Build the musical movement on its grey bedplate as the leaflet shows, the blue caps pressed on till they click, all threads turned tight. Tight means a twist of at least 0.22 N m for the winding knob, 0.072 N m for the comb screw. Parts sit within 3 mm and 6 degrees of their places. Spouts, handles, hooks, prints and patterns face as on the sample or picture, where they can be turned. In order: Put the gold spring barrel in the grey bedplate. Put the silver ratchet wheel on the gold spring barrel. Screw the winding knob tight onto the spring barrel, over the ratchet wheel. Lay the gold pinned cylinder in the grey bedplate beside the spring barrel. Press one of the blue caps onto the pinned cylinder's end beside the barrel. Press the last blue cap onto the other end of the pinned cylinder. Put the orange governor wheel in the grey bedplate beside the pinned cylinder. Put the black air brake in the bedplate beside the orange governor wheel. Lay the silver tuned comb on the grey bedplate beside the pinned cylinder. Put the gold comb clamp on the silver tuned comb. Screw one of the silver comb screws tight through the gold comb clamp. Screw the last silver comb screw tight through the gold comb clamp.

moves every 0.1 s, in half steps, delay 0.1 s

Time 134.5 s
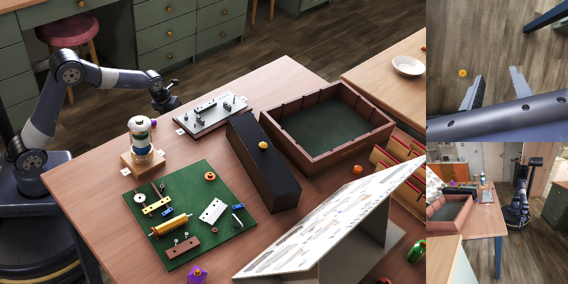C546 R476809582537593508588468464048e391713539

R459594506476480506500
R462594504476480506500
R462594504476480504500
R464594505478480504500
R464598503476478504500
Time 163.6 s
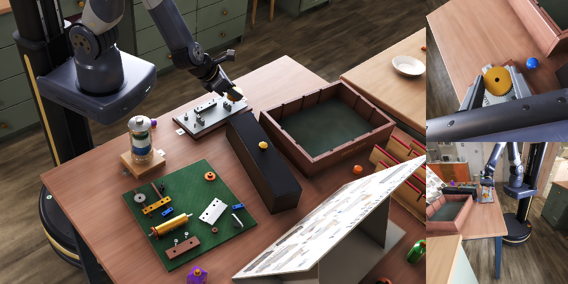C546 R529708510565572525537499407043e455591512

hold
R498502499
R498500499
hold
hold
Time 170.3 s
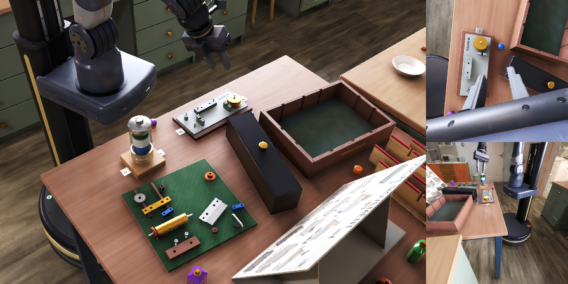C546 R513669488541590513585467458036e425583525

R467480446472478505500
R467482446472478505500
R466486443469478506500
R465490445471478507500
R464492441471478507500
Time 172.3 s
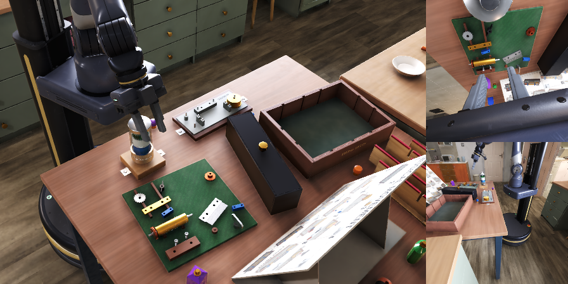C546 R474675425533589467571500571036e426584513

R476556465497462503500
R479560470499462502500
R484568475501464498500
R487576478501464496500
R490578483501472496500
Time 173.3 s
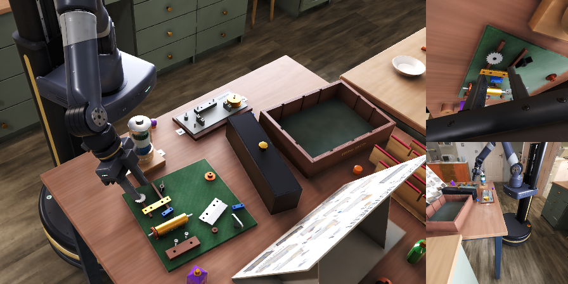C546 R466710413546588486527501596036e429598479

hold
hold
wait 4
R501500502
hold
hold
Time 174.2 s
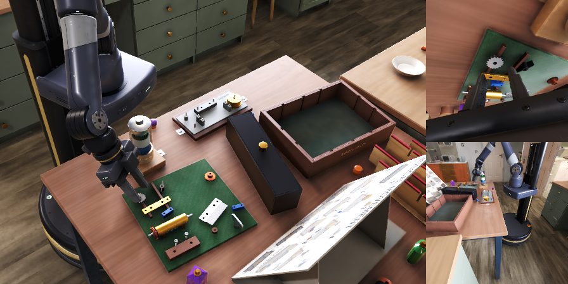C546 R466712413546588486527501596036e429598478

hold
R499504502500492500500
R499510502500486500500
R499516502500488500500
R499518502
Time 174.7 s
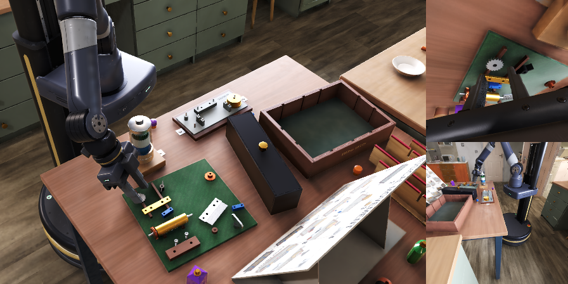C546 R466713413546588489521501598036e429599476

R499516502500498500500
R499512502
hold
hold
R499500502500500500464
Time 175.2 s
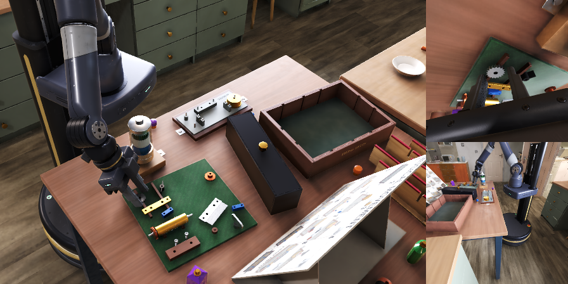C546 R466717413547588490519501598036e429601474

hold
hold
hold
hold
hold
R500476500
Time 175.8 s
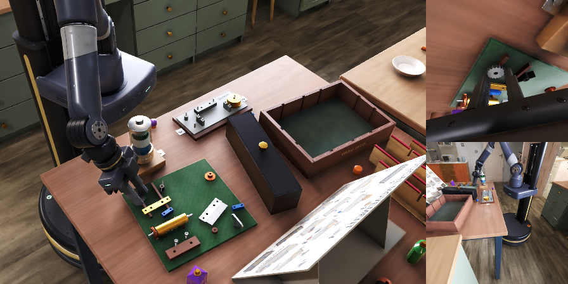C546 R466717413546588490519501598026e429601474

R501448502500498500500
R504424509498496499500
R510412517499494498500
R520404532497490495500
R531406546495488495500
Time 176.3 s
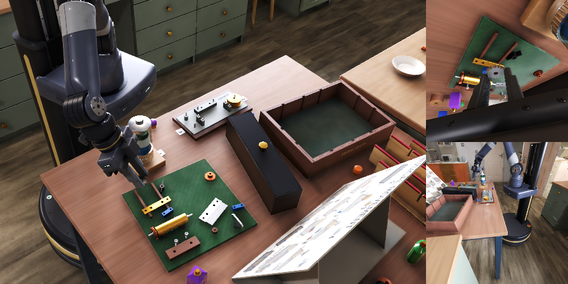C546 R468699416548587490516502599026e428595483

R540416560496486493500
R547430571494484492500
R553440581494484492500
R554450585493484494500
R555462587495484495500
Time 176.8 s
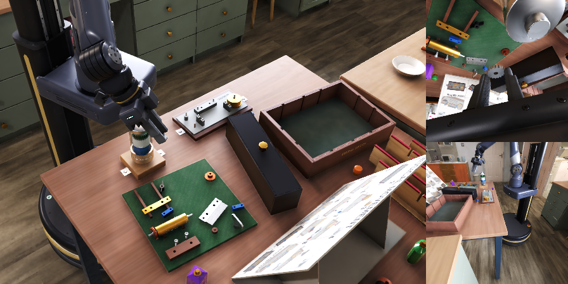C546 R480679434554584492502508600026e427586505

R558470590497484497500
R560478593497484497500
R560484593497486497500
R558494592500486500500
R559500595501484502500
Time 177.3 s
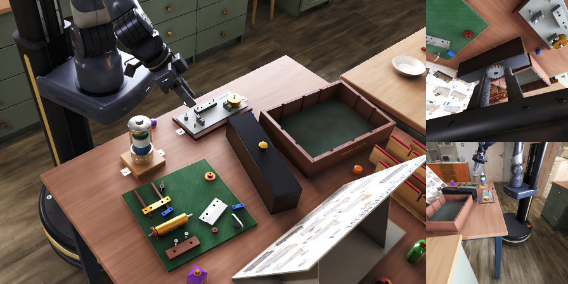C546 R497673459557582497489512599026e424583522

R559508595501484502500
R556514592503484505500
R556522592505484505500
R555530589505486505500
R555540589506484508500
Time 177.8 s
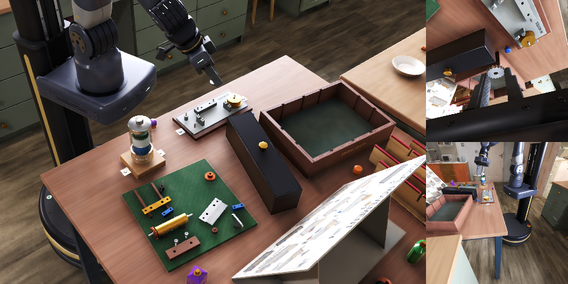C546 R513677485553585507474509596026e424582525

R551548586506484508500
R546562577507486506500
R541574569507486506500
R530580550505488503500
R520578532
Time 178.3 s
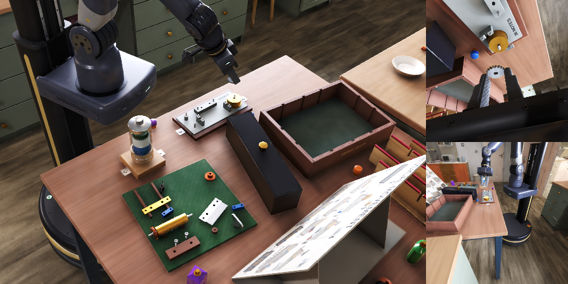C546 R526693507546587518460502592026e439585520

R510562515502498501500
R502544507500498500500
R500524500
R498512499
hold
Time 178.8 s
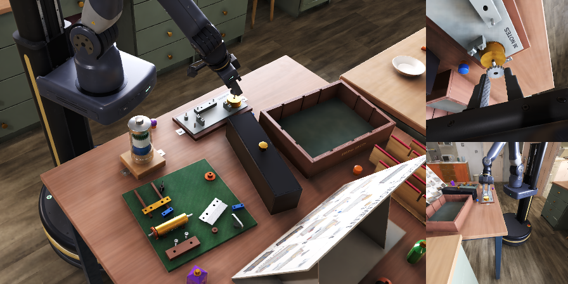C546 R528706510545587520458501591026e452589517

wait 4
R499500498
hold
hold
hold
R498502499499500502500
R501504498499500504500
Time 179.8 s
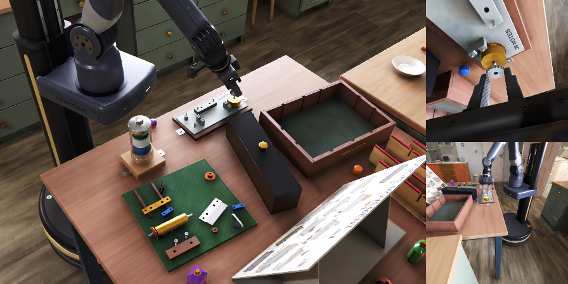C546 R528706510545587520458501591026e452589517

R501504498
R498504499
R498506499
R498506499
R498508499
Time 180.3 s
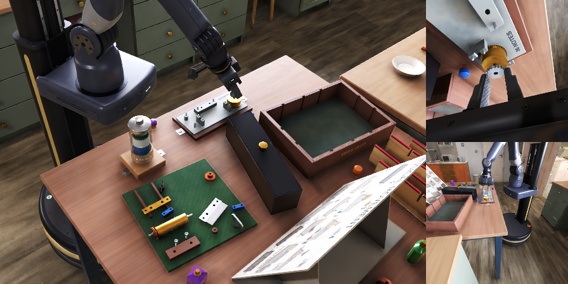C546 R529708510543588519458501591026e454590516

R498510499
R498512499
R498512499
hold
R498510499
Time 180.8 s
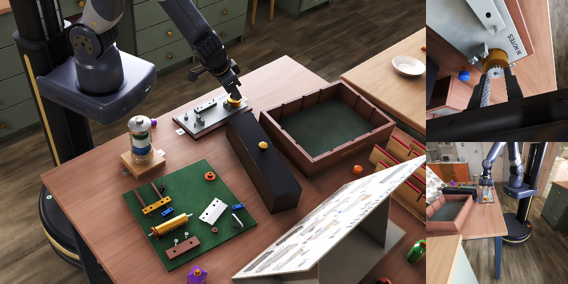C546 R528710510544588519458501591026e456590516

hold
hold
R498504499
R498500499
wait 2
R498502501
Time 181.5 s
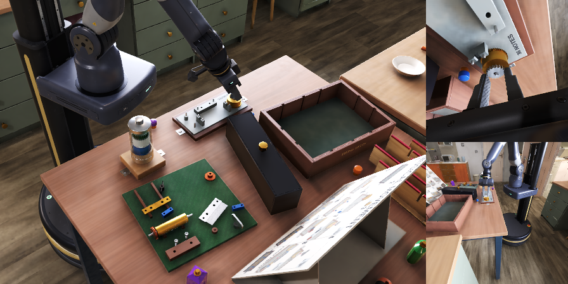C546 R528710510544588519458501591026e455591516

hold
hold
R500502500
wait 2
R498502499
hold
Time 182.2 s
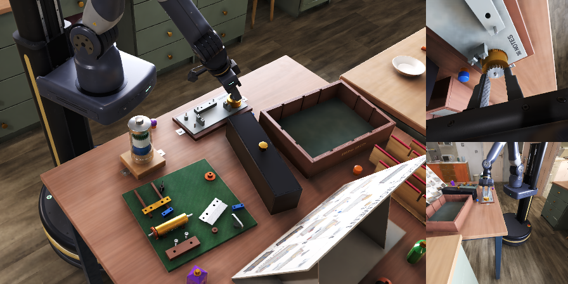C546 R529710510543588519458501591026e456591516

R498500499
hold
hold
R498502499
R499504498
hold
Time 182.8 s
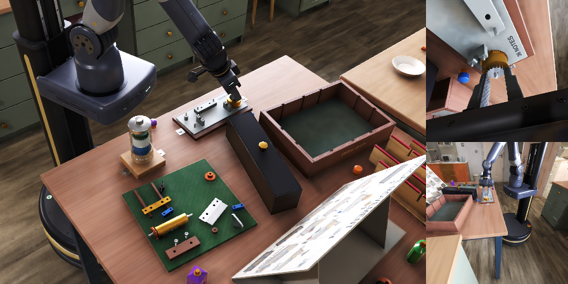C546 R528711510543588519458501591026e456591515

hold
R498500499500498500510
R498500499500498500507
hold
hold
R500496500
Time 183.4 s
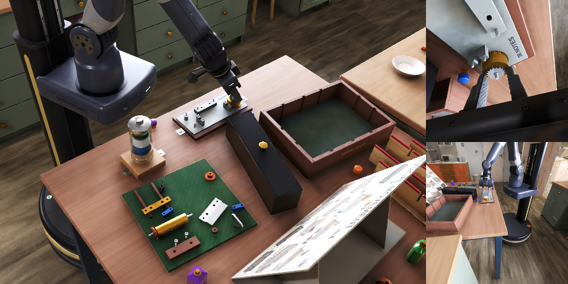C546 R528711510543588520458501591033e456591515

R499478498
R499456496498500499523
R499440479496500499500
R499434456494498498500
R500438430488498497500
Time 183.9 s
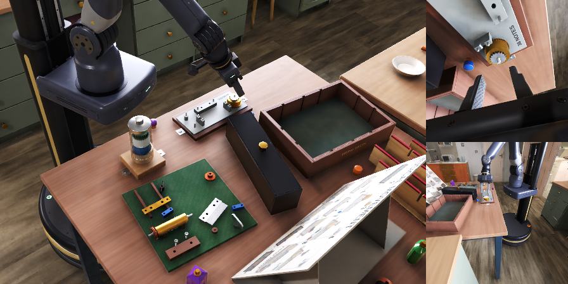C546 R529701507544588518457503590047e450588517

R501448411483498493500
R502460399480498490500
R501470397478498490500
R502478395477498492500
R502482393479498494500
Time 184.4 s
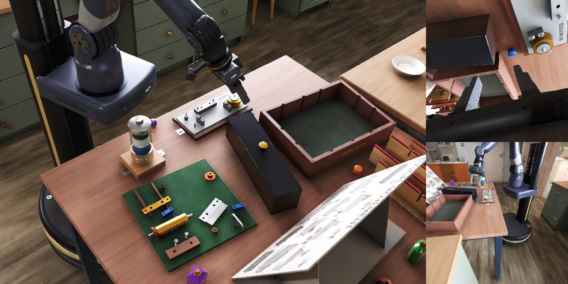C546 R529689481550587504456521587056e443586515

R502488393482500497500
R500492392485500500500
R498496392488500505500
R498500394491500510500
R497504396493500517500
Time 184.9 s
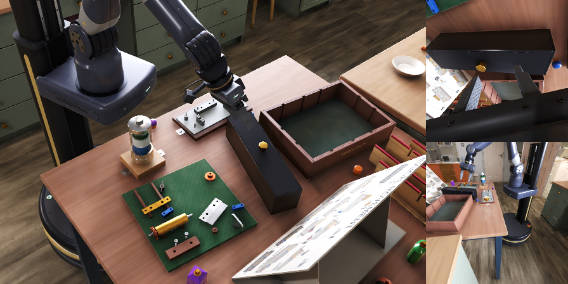C546 R529687452548587492455533583056e447590505

R495508397497500520500
R494512399501500525500
R492516398505500528500
R492522398506498531500
R493526403506498531500
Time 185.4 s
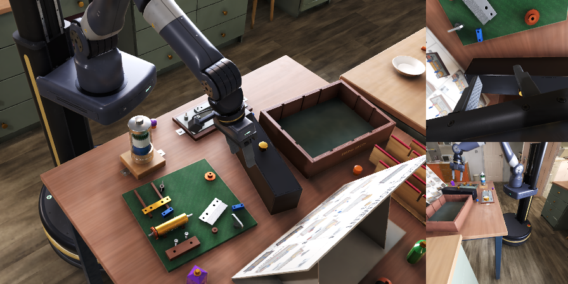C546 R527691423527596494448520583056e457601488

R495534405506498533500
R493542411504498530500
R495550428503498521500
R496552445501498513500
R498542468
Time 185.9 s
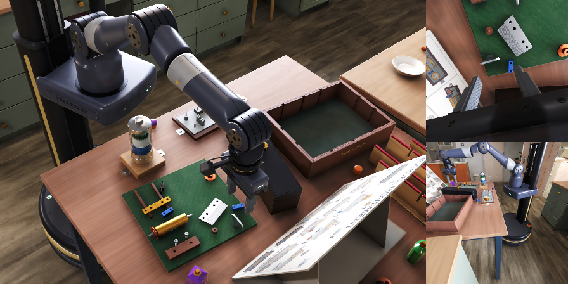C546 R526702400502600500443501582056e471629467

R500532485
R499516498
R500508500
R500502500
hold
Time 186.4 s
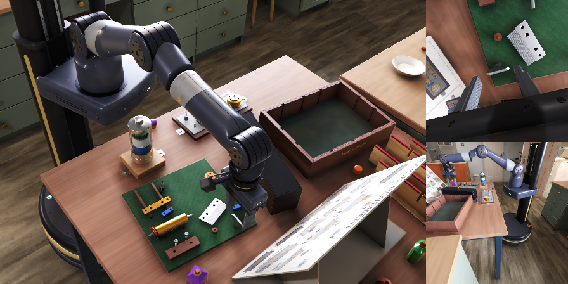C546 R525709397501600499443501582056e472638463

hold
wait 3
R499496504
hold
hold
hold
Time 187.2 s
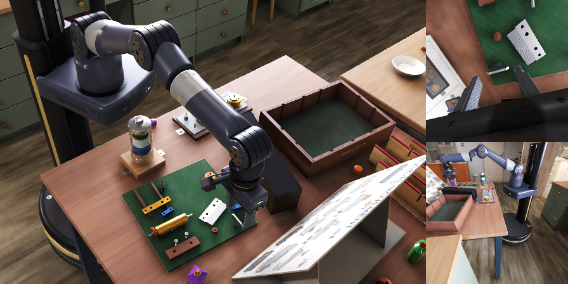C546 R525709397501600499443501582056e472637463

R498506501
R497514503
R498518501
R498518501
R498516501
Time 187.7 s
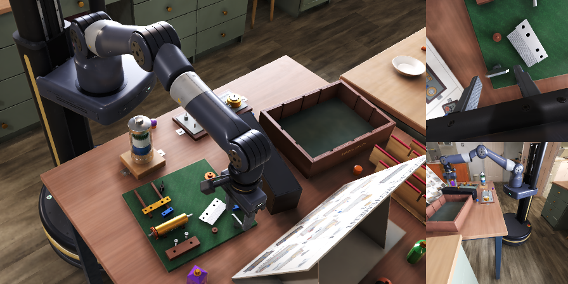C546 R525712398501600499443501582056e473638463

R498514501
R500510500
R499508502
hold
hold
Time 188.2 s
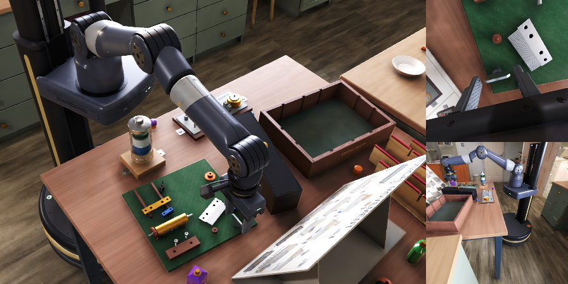C546 R525716398501600499443501582056e473639463

hold
R498498499499500502460
R498498499499500502460
R499500502500500500460
R499500502501500498460
R498500501500500500490
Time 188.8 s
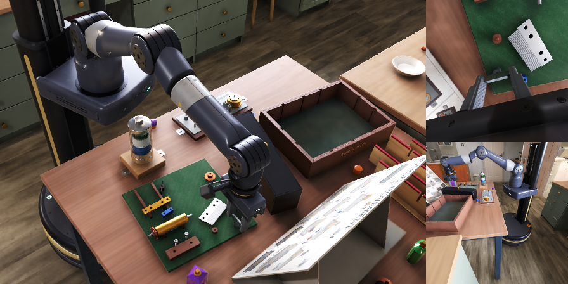C546 R525716398500600499443501582040e473639463

R498500501500500500490
R499500502500500500490
hold
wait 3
R498476501
R499450504501498498500
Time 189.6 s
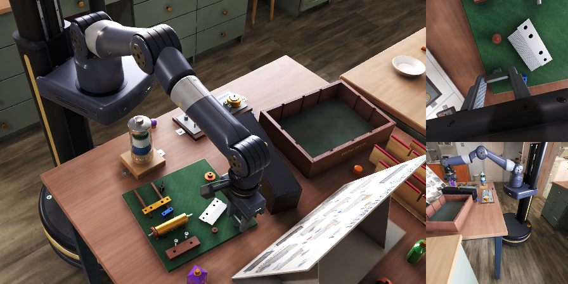C546 R525716398500600499443501582040e473639463

R499428518497490495500
R500424537494482492500
R502432552491476489500
R503450557487472486500
R502462561484470483500
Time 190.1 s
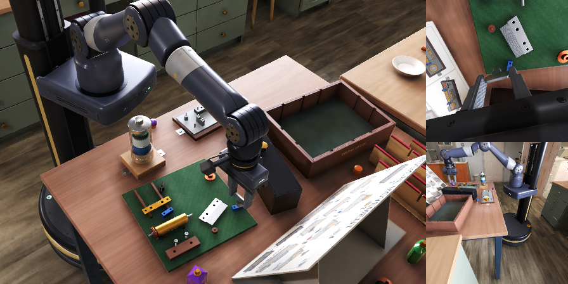C546 R526701403505600496436506576040e469623471

R502470563484472483500
R503474565484472483500
R505478568481470485500
R503480567481470487500
R502482571480470488500
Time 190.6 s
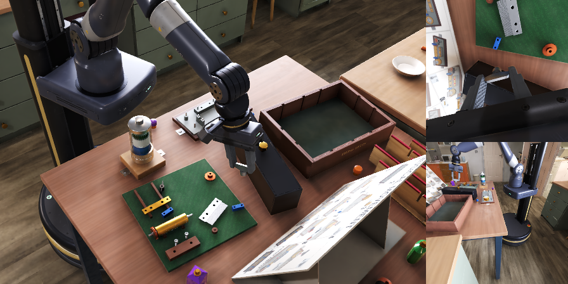C546 R527691422524596483419530550040e459602488

R501484575479470492500
R501486579481468495500
R503490582484466500500
R500492583484466504500
R499496587487466509500
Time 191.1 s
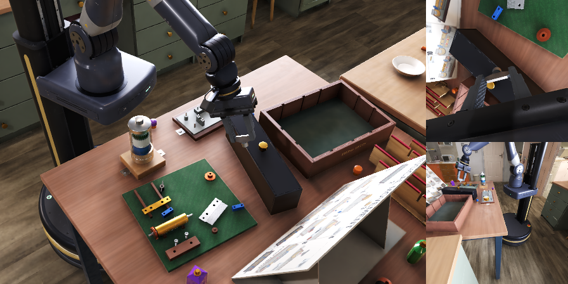C546 R528688440536590475411541521040e451592503

R497498588491466512500
R498500584494468515500
R496502584495468517500
R495506581498468522500
R495506579502470523500
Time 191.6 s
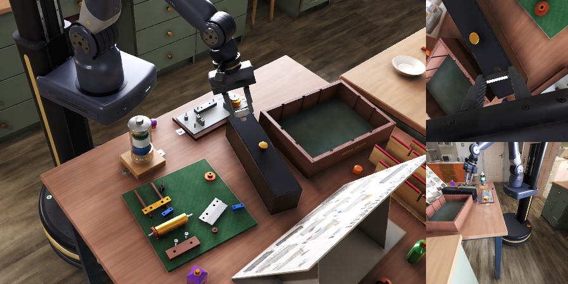C546 R529688466533592477406530485040e447588513

R496508576506470524500
R495510573508470523500
R493512571509470521500
R493514573510470523500
R493516573511472522500
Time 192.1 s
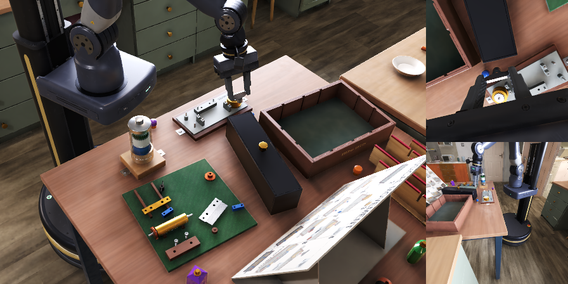C546 R528690487517598489410511459040e450588518

R495522571511472520500
R496530569508474515500
R496540567508478510500
R496538546505488505500
R498532522
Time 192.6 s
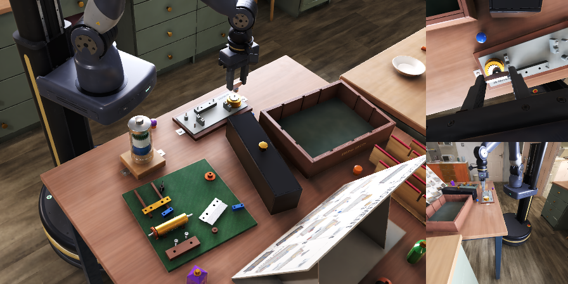C546 R527698507502600499422501438040e458591521

R500520508500498500500
R499510502
hold
hold
R498498499
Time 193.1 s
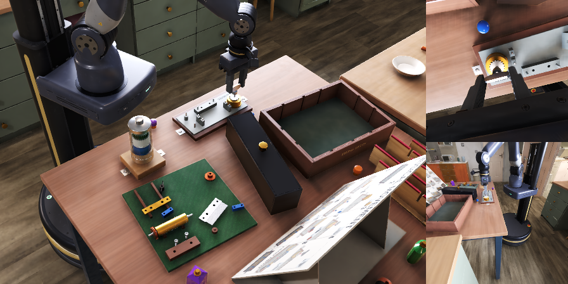C546 R527703510501600500423500436040e461592521

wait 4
R497500497
hold
hold
hold
R500500500499500498500
R500502500
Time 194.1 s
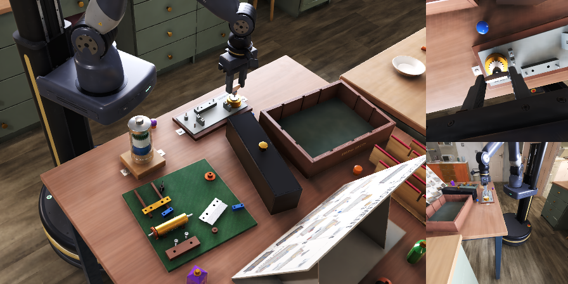C546 R527704510501600499423500436040e461592521

R498504499
R498504499
R498504499
R498504499
R498506499
